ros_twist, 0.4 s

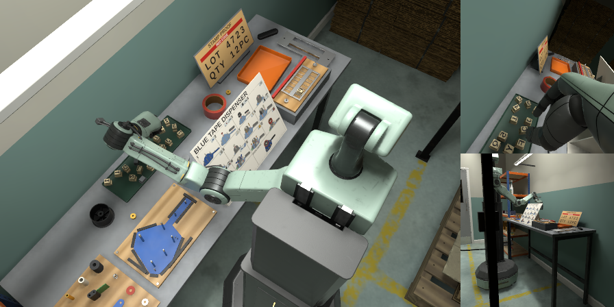R 61 692 1042, 4 24 -97, 100 -9 2, 11, tips 20 35 149, 21 77 150, 8 53 89, -13 49 79. Base. Camera -426 -34 2296, 40 29 -87, 55 -84 -2

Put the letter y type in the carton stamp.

twist: {linear: {x: -0.038, y: 0.013, z: -0.253}, angular: {x: -0.01, y: 0.02, z: -0.20}}
gripper: {position: 0.012}
thumb: {thumb_x: 0.000, thumb_y: 0.000, thumb_z: 0.000}
index: {index_x: 0.000, index_y: 0.000, index_z: 0.000}
middle: {middle_x: 0.000, middle_y: 0.000, middle_z: 0.000}
ring: {ring_x: 0.000, ring_y: 0.000, ring_z: 0.000}
cmd_vel: {linear: {x: 0.000, y: 0.000}, angular: {z: 0.000}}
